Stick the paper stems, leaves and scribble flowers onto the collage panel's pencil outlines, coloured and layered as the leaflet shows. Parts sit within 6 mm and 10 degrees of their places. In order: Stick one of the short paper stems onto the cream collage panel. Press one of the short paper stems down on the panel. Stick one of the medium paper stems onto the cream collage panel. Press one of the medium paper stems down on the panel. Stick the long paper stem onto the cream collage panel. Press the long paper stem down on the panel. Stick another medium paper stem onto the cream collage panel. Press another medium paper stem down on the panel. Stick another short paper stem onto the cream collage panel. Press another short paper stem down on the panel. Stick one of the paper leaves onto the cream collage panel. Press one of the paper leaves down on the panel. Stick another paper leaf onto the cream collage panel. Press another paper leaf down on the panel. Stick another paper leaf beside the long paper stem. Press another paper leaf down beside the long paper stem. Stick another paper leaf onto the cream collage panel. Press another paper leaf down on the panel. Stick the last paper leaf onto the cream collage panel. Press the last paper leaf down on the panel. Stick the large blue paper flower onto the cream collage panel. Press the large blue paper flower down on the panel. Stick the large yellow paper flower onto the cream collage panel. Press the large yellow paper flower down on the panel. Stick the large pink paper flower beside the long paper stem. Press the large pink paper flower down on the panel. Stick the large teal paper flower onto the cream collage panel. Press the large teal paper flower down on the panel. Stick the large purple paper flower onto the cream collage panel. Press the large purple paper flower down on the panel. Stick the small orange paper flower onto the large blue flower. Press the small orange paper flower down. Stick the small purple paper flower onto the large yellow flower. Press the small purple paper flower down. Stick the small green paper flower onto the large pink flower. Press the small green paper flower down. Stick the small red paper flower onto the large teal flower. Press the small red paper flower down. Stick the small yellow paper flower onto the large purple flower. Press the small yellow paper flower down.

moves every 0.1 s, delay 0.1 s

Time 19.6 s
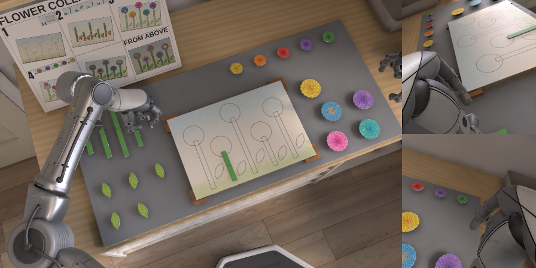C571 R617729359472596495485500599039t513512629i516589630m507547580r489544572e697682275 L459754340512596474409500458006t517465622i518433624m506454579r489457571e418709259

L480507509
L490506504
L496503501
hold
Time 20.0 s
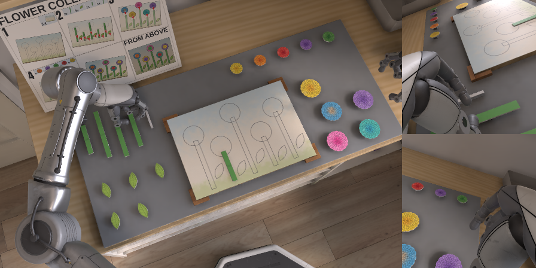C571 R617729359472596495485500599039t513512629i516589630m507547580r489544572e697682275 L451756344512596474409500459006t517465622i518433624m506454579r489457571e421710263

L501499499500500500500
L501499499
L501502499
L501507499
L502510499
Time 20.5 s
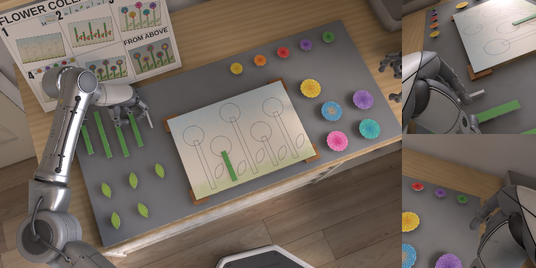C571 R617729359472596495485500599039t513512629i516589630m507547580r489544572e697682275 L452757344512596474409500459006t517465622i518433624m506454579r489457571e421711263

L501511499500499500500e502504504
L501510499e502504503
L500507499e502504503
L500504499e502502503
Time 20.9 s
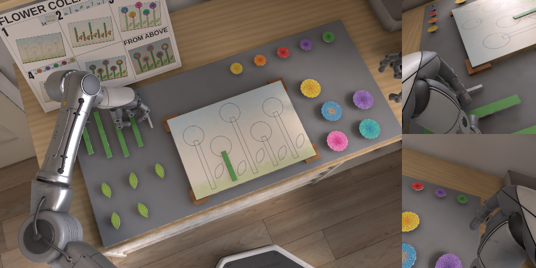C571 R617729359472596495485500599039t513512629i516589630m507547580r489544572e697683275 L452762344512596474409500458006t517465622i518433624m506454579r489457571e421712263

hold
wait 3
Lt500498500i500503500
Lt501495500i501506500
Lt501495500
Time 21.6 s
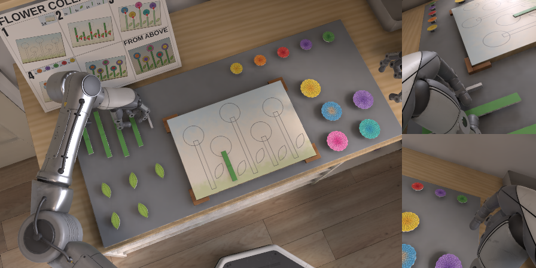C571 R617729359472596495485500599039t513512629i516589630m507547580r489544572e697683275 L452762344512596474409500458006t517465622i518433624m506454579r489457571e421713263

Lt501495500i501506499
Lt500500499i500506499
Lt500500499i500506499
Lt500497499i500502499
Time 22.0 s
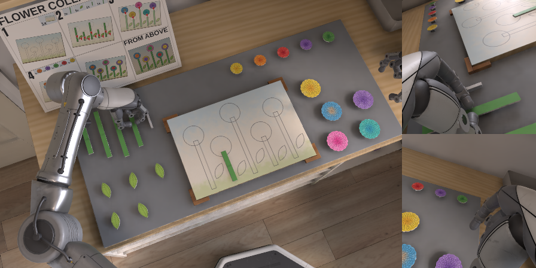C571 R617729359472596495485500599039t513512629i516589630m507547580r489544572e697683275 L452762344512596474409500458000t518462623i519439624m506454579r489457571e421713263

Lt501494499i501502498m500499499r500500498
L500499498m500500497r500500497
L500496499r500500497
L501493499m500500497r500500497
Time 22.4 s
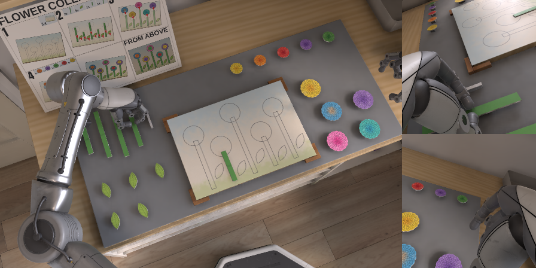C571 R617729359472596495485500599039t513512629i516589630m507547580r489544572e697683275 L452762344512596474409500458000t517462623i520440624m506453578r489457569e421712263

Lm500500497r500499498
hold
hold
L501492498
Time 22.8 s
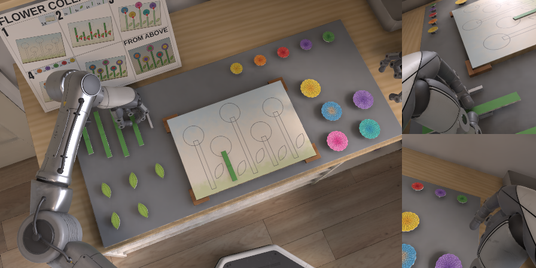C571 R617729359472596495485500599039t513512629i516589630m507547580r489544572e697683275 L452761344512596474409500458000t518461623i520439624m507453575r489456566e421712263

L505485495t500497499r500500499
L517482488
L529485481
L538490476i500503499r500500501
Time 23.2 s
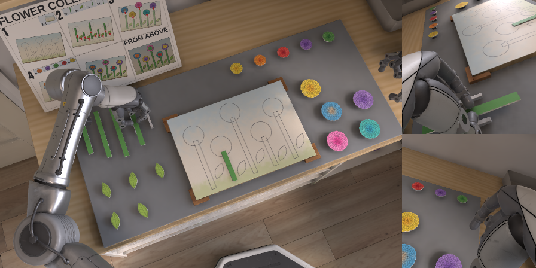C571 R617729359472596495485500599039t513512629i516589630m507547580r489544572e697683275 L455756342512596474409500458000t518462623i520439624m507453574r489456566e419710261

L542494474m500500501
L545498472e493498488
L545500471e495496491
L545500471
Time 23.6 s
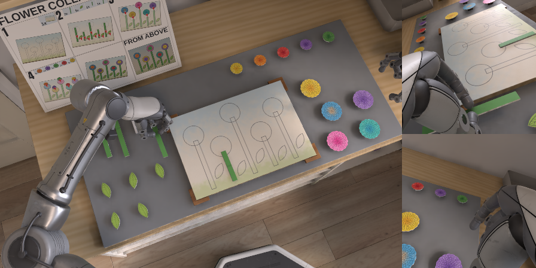C571 R617729359472596495485500599039t513512629i516589630m507547580r489544572e697683275 L472754332511596475409499458000t518461623i519439624m507453575r489456566e415708254

L545500472
L545502473
L543504474
L535509477
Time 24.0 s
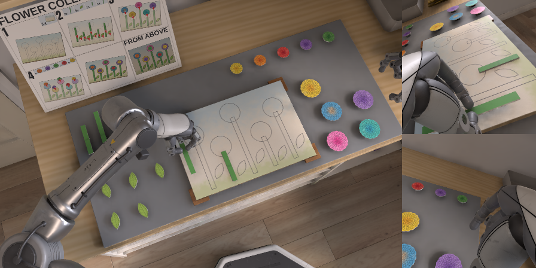C571 R617729359472596495485500599039t513512629i516589630m507547580r489544572e697683275 L490754321511596474409499458000t518461623i519439624m507453575r489456566e414707252

L525512483
L514513490
L506512496
L501509498
